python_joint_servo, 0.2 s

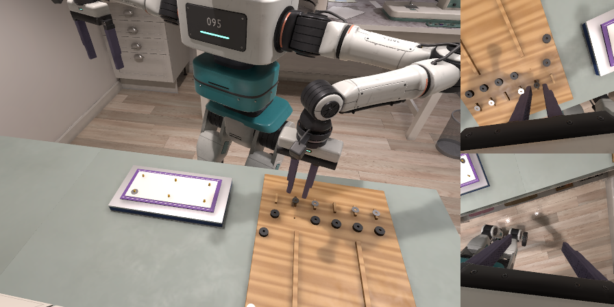R joints 118 80 -88 128 -66 110 -127, 299 -329 230, 0 0 -100, 0 -100 0, 128. L joints 108 91 -113 132 -93 86 51, 304 368 61, 0 0 -100, 16 -99 0, 28. Torso joints 318. Base. Camera 766 479 587, -61 -42 -67, -57 82 0
right.servo_j([2.065, 1.388, -1.534, 2.240, -1.158, 1.914, -2.214])
right.gripper.move(0.128)
left.servo_j([1.886, 1.583, -1.975, 2.303, -1.632, 1.504, 0.885])
left.gripper.move(0.028)
torso.move(0.318)
base.move(0.000, 0.000, 0.000)

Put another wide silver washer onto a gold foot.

right.servo_j([2.065, 1.388, -1.534, 2.240, -1.158, 1.914, -2.213])
left.servo_j([1.874, 1.581, -1.981, 2.302, -1.645, 1.494, 0.887])
